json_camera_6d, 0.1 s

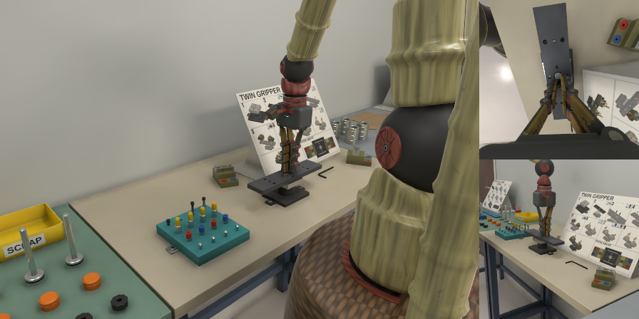R 146 17 1043, 0 93 38, -62 -30 72, 8. Camera 504, 1 -93 -38
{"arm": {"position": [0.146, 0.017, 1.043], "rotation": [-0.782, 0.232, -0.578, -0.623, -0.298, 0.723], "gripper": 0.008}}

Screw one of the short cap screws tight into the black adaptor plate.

{"arm": {"position": [0.147, 0.017, 1.047], "rotation": [-0.988, 0.056, -0.143, -0.154, -0.379, 0.912], "gripper": 0.000}}
